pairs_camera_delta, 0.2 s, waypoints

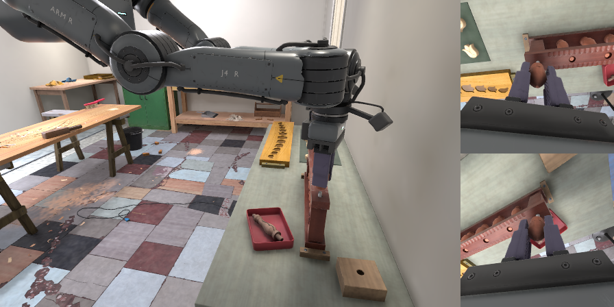R 187 48 543, 2 92 38, -52 34 -79, 25. L 263 -69 820, 2 92 38, -52 34 -79, 25. Base. Camera 1123, -3 -92 -38

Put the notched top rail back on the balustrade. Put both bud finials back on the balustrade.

R: position x=+0 y=+0 z=+0 rotation rx=+0.1 ry=+0.3 rz=+0.0 grip=-25 | L: position x=+0 y=+1 z=+0 rotation rx=+0.2 ry=+0.1 rz=-0.3 grip=-25 | base forward=+0 left=+0 turn_left=+0.0
